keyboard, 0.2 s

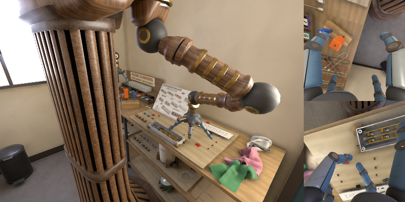R 269 590 826, 0 100 0, 35 0 94, 22, tips 0 -21 179, 145 0 158, 0 21 179, -140 0 163. L -359 385 1433, 0 100 0, 16 0 -99, 195, tips 0 110 179, 110 0 179, 0 -110 179, -110 0 179. Camera 677, 0 37 93, 100 0 0

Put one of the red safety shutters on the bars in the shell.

R> d21 f3 s7 e13 z4
